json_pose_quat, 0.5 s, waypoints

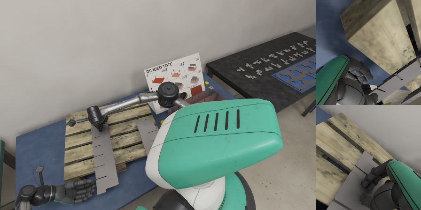R 624 -2 119, -6 3 -100, 85 -52 -7, 12, tips 16 34 124, 24 61 125, 7 61 125, -10 40 66, -21 39 59. L 439 203 102, -54 -84 0, -5 3 100, 27, tips 15 -26 125, 21 -68 125, 4 -68 125, -13 -68 122, -27 -71 109. Base. Camera 45 230 858, 43 -54 -72, -79 -62 -1
{"right": {"position": [0.624, -0.002, 0.119], "rotation": [0.028, -0.870, -0.491, 0.018], "gripper": 0.012, "thumb": [0.016, 0.034, 0.124], "index": [0.024, 0.061, 0.125], "middle": [0.007, 0.061, 0.125], "ring": [-0.010, 0.040, 0.066], "little": [-0.021, 0.039, 0.059]}, "left": {"position": [0.439, 0.203, 0.102], "rotation": [0.684, 0.672, -0.219, -0.181], "gripper": 0.027, "thumb": [0.015, -0.026, 0.125], "index": [0.021, -0.068, 0.125], "middle": [0.004, -0.068, 0.125], "ring": [-0.013, -0.068, 0.122], "little": [-0.027, -0.071, 0.109]}, "base": [0.000, 0.000, 0.000]}

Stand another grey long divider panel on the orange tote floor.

{"right": {"position": [0.564, 0.037, 0.116], "rotation": [0.029, -0.862, -0.506, 0.021], "gripper": 0.017, "thumb": [0.015, 0.029, 0.126], "index": [0.024, 0.062, 0.125], "middle": [0.006, 0.061, 0.125], "ring": [-0.010, 0.041, 0.066]}, "left": {"little": [-0.028, -0.071, 0.109]}}
